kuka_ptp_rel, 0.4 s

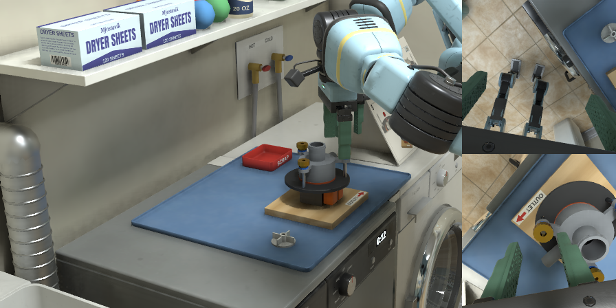R joints 30 132 -2 133 -55 65 106, 325 -366 203, 0 0 -100, 95 30 0, 40. L joints 141 9 -85 87 -65 100 -99, 432 -20 305, 0 0 -100, 0 -100 0, 110. Torso joints 419. Base. Camera 735 1301 794, -8 -93 -35, -99 10 -5

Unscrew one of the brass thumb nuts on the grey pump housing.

R: PTP_REL {A1 -3.37, A2 0.50, A3 -1.40, A4 -0.15, A5 -2.13, A6 -3.68, A7 30.78}
L: PTP_REL {A1 0.02, A2 0.04, A3 0.02, A4 0.06, A5 0.01, A6 0.00, A7 0.03}
